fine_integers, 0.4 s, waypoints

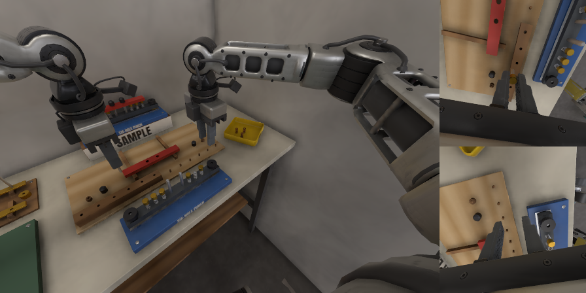R 485 -134 82, 0 0 -100, -94 -33 0, 30. L 444 90 114, 0 0 -100, -94 -33 0, 11. Base. Camera 118 -30 386, 70 -27 -67, -36 -93 0
48548,-13372,8152,-25640,18150,70,2971,44436,8978,11402,-25583,18156,1,1136,0,0,0

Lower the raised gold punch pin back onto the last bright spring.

58521,-20432,5963,-25628,18163,7,2971,40313,-6633,11514,-25600,18190,-36,36,-21,3,2
